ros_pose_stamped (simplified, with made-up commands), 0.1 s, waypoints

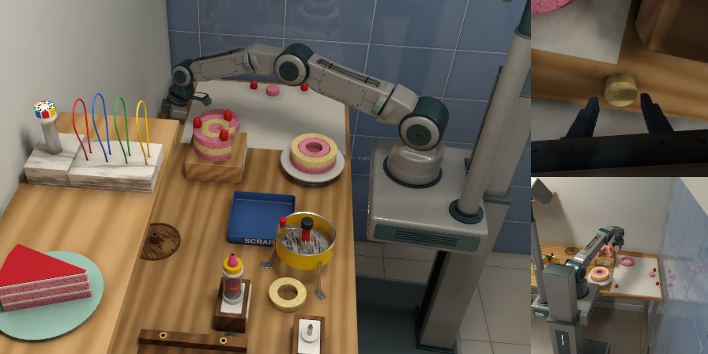R 813 -133 888, 28 11 -95, -38 93 0, 54. Base. Camera 295 1381 2095, 10 -74 -66, -99 -16 3
pose: {position: {x: 0.8130, y: -0.1332, z: 0.8877}, orientation: {x: -0.190, y: 0.970, z: 0.027, w: 0.148}}
gripper: {position: 0.0545}
base: {forward: 0.0000, left: 0.0000, turn_left: 0.000}

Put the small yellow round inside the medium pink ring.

pose: {position: {x: 0.8136, y: -0.1310, z: 0.8797}, orientation: {x: -0.190, y: 0.970, z: 0.027, w: 0.148}}
base: {forward: 0.0001, left: 0.0000, turn_left: 0.000}
